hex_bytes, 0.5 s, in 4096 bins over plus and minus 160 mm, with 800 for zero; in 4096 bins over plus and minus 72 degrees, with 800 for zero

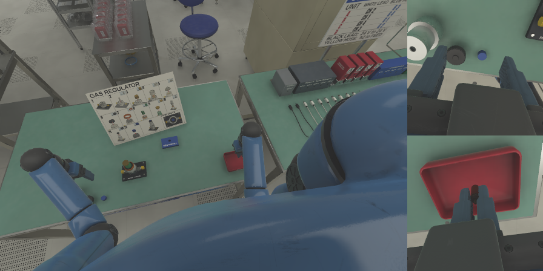R 183 811 349, 0 100 0, 98 1 22, 11. L -516 738 203, 1 100 1, 98 -1 22, 71. Base. Camera 882, 0 87 49, 100 0 0

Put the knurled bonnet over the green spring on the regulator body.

800800800800800800FFF6FE3CC9458008008003FE800800800
